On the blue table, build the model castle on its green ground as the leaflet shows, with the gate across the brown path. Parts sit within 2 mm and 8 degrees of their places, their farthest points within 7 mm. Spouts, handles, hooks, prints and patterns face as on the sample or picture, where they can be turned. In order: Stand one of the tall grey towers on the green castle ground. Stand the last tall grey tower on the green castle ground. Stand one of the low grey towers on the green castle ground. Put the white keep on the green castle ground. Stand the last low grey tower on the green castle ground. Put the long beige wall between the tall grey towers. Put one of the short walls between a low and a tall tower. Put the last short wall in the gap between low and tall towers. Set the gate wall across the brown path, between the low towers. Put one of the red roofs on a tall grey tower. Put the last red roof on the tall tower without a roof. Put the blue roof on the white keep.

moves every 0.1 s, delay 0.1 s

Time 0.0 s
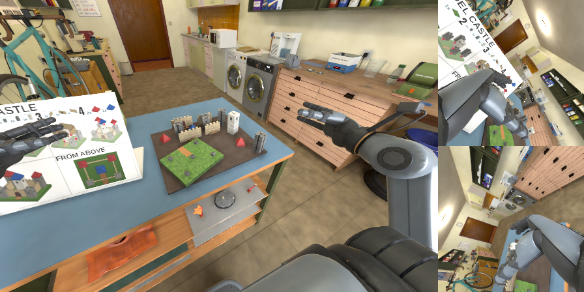C542 R563552348418493557552530580096t517487622i529606624m506607625r482607621e592613240 L398554321578497562561485422096t517513622i529394624m506393625r482393621e413618221 E478542

hold
R500497500 L500497500
R500491500e500491500 L500491500e500491500
R500484500e498483499 L500484500e501483499
R500478499e500478500 L500477499e500478500
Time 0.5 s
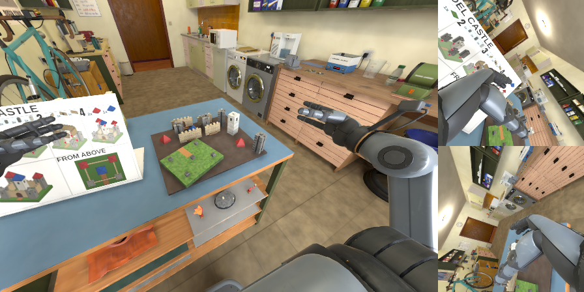C542 R563551348418493557552530580096t517487622i529606624m506607625r482607621e592613240 L398553321578497562561485422096t517513622i529394624m506393625r482393621e413618221 E478542

R500473499e505477504 L500473499e497477502
R500476500e503478503 L500476500e498478501
R500480501e500480500 L500480501e500480500
R500480500e500480500 L500480500e500480500
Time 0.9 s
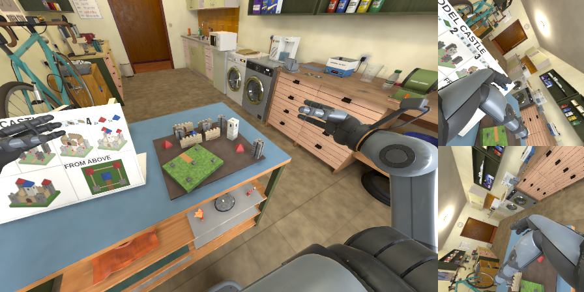C542 R563550348418493557552530580096t517487622i529606624m506607625r482607621e594613241 L398552321578497562561485422096t517513622i529394624m506393625r482393621e412618222 E478542

R500480500e500480500 L500480500e500480500
R500482500e498481499 L500482500e502481499
R500487500e494483495 L500487500e505483497
R500494500
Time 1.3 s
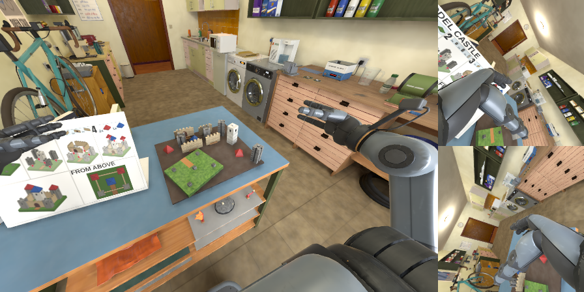C542 R563551348418493557552530580096t517487622i529606624m506607625r482607621e593613240 L398553321578497562561485422096t517513622i529394624m506393625r482393621e413618222 E478542

hold
hold
hold
L500499500
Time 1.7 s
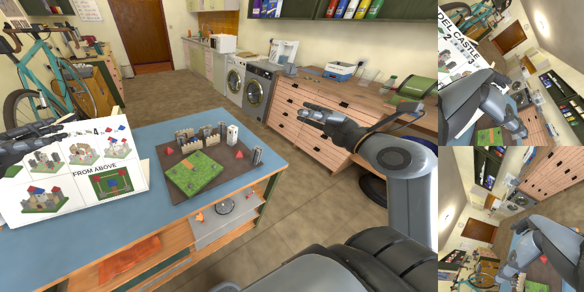C542 R563552348418493557552530580096t517487622i529606624m506607625r482607621e592613240 L398554321578497562561485422096t517513622i529394624m506393625r482393621e413618221 E478542

hold
B500500494
B500500484
B500500471
R502500500 B500500460
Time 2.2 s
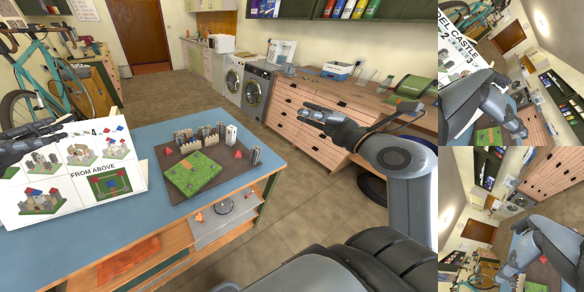C542 R563551348418493557552530580096t517487622i529606624m506607625r482607621e593613239 L398554321578497562561485422096t517513622i529394624m506393625r482393621e413618223 E478542

L502499501 B500500451
R502500499 L502499501 B500500443
B500500437
B500500431
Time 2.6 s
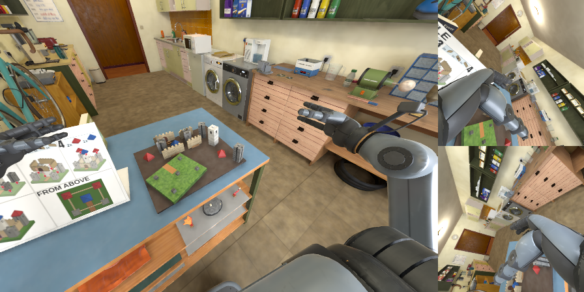C542 R563552348418493557552530580096t517487622i529606624m506607625r482607621e593613238 L398553321578497562561485422096t517513622i529394624m506393625r482393621e413618224 E478542

L501500500 B500500426
R501500500 B500500422
B500500421
B500500421
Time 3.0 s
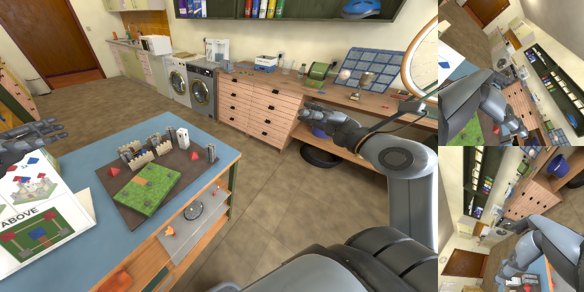C542 R563552348418493557552530580096t517487622i529606624m506607625r482607621e593613237 L399553321578497562561485422096t517513622i529394623m506393625r482393621e413618224 E478542

B500500424
B500500428
B500500433
B500500440
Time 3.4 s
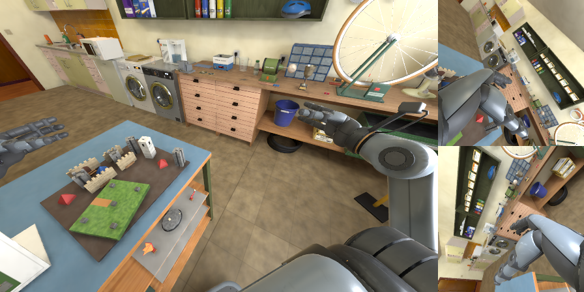C542 R563552348418493557552530580096t517487622i529606623m506607625r482607621e593613238 L399553321578497562561485422096t517513622i529394624m506393625r482393621e413618224 E478542

B500500449
L499500499 B500500458
B500500468
R498499500 B500500479
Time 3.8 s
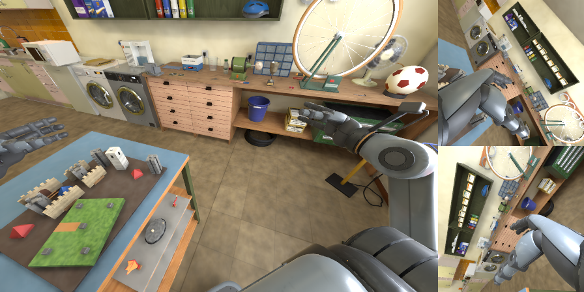C542 R563552348418493557552530580096t517487622i529606624m506607625r482607621e592613239 L398553321578497562561485422096t517513622i529394623m506393625r482393621e413618222 E478542

L498500499 B500500491
R498500500 B502500503
B507500517
B513500532
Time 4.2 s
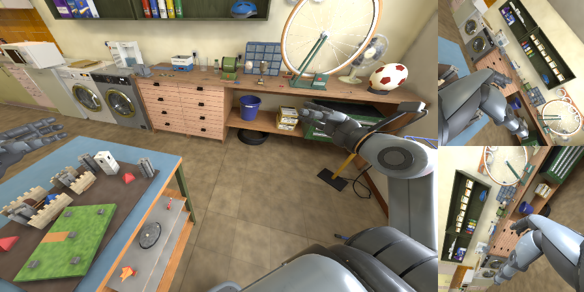C542 R563552348418492557552530580096t517487622i529606623m506607625r482607621e591613242 L398553321578497562561485422096t517513622i529394624m506393625r482393621e412618222 E478542

R497500503 L497501501 B518501546
B523501557
R497500502 B526502565
R498500501 B529502569
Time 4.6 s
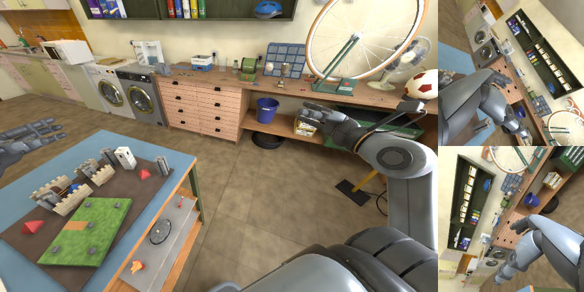C542 R563552348418492557552530580096t517487622i529606623m506607625r482607621e591613244 L398553321578497562561485422096t517513622i529394624m506393625r482393621e412618220 E478542

L499500499 B530502572
B530502571
R499500500 B528502569
B526502562
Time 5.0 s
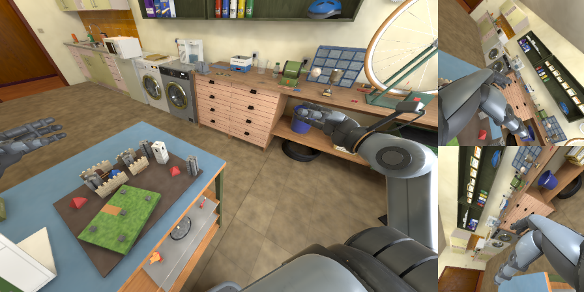C542 R562552348418493557552530580096t517487622i529606623m506607625r482607621e591613244 L398553321578497562561485422096t517513622i529394623m506393625r482393621e412618220 E478542

R500499498 B522501552
B517501540
B512501528
R503500497 L503498499 B506501514
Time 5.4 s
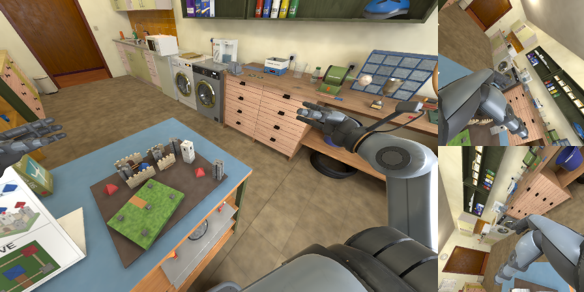C542 R562552348418493557552530580096t517487622i529606623m506607625r482607621e593613241 L398554321578497562561484422096t517513622i529394623m506393625r482393621e413618220 E478542

R504500498 L503499500
R503499498
hold
hold
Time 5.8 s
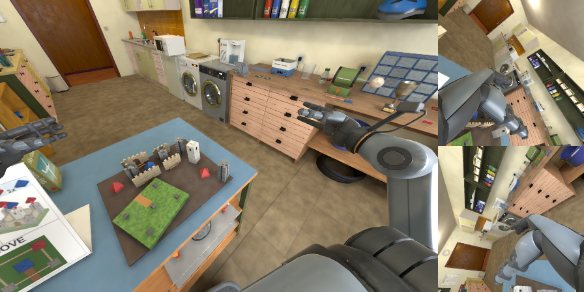C542 R563551348418492557552530580096t517487622i529606623m506607625r482607621e592613240 L398553321578497562561485422096t517513622i529394623m506393625r482393621e413618222 E478542

hold
B500500500 E503501
E521508
E550519
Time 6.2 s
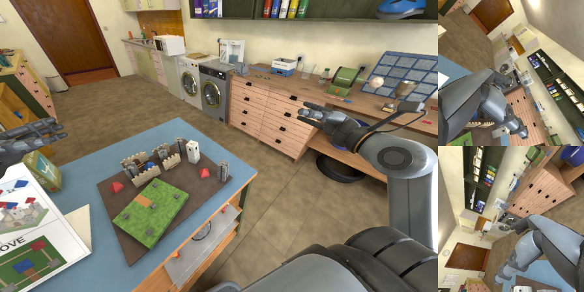C542 R564551348418493557553530579096t517487622i529606623m506607625r482607621e593613239 L399554322579497561560485422096t517513622i529394623m506393625r482393621e413618222 E478542

E578530
E590534
E579530
E550519
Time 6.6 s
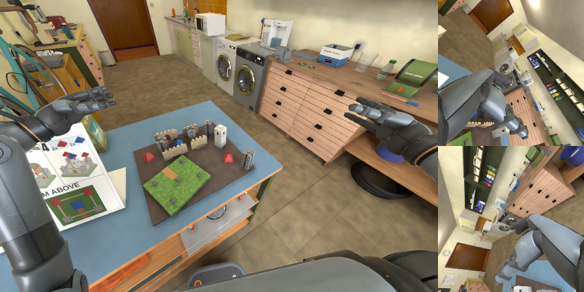C549 R597549324440493580575530559096t517487622i529606623m506607625r482607621e591611212 L433551351594497534533485407096t517513622i529394623m506393625r482393621e415616251 E496549

hold
hold
hold
hold
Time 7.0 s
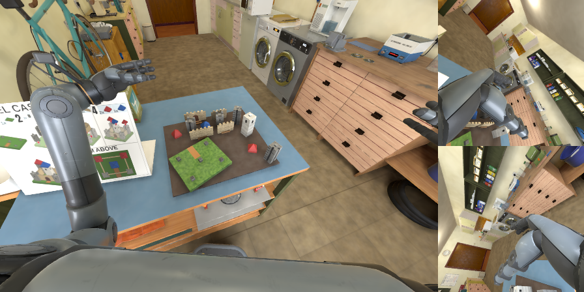C552 R608548312451493587582530549096t517487622i529606623m506607625r482607621e588610202 L448550359598497522521485404096t517513622i529394623m506393625r482393621e418615263 E503552

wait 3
Rr500498500
Rr502475501
Rr505445485
Rr505440460
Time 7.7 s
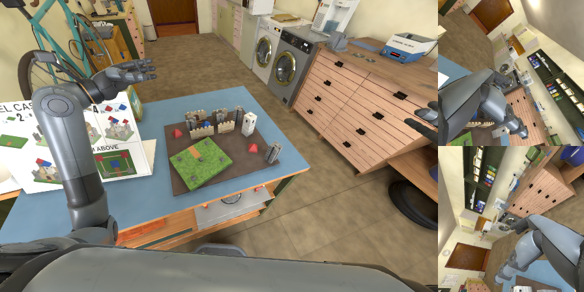C552 R608548312451493587582530549096t517487622i529606623m506607625r484581621e588610202 L448550359598497522521485404096t517513622i529394623m506393625r482393621e418615263 E503552

Rr503459446
Rr501484463
Rr500497485
Rr500500494
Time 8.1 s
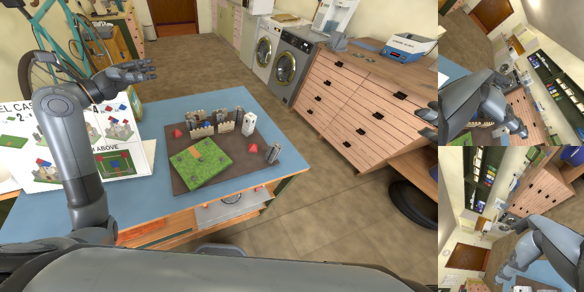C552 R608548312451493587582530549096t517487622i529606623m506607625r487539571e588610202 L448550359598497522521485404096t517513622i529394623m506393625r482393621e418615263 E503552

hold
R499499501501499501500
R497498504502498504500
R494497508503496508500
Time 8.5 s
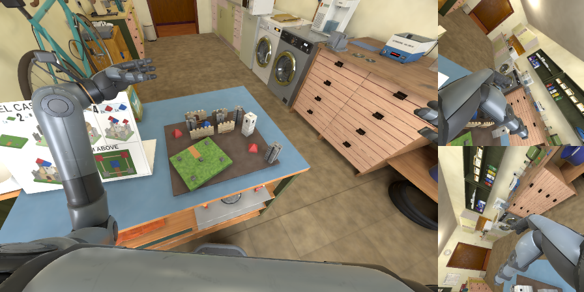C552 R608548313450490586580531551096t517487622i529606623m506607625r487540567e588610203 L448550359598497522521485404096t517513622i529394623m506393625r482393621e418615263 E503552

R491495513505493511500e505503511
R489492517506491515500e506503515
R487490520507489519500e506504520
R483489523508486523500e506506524
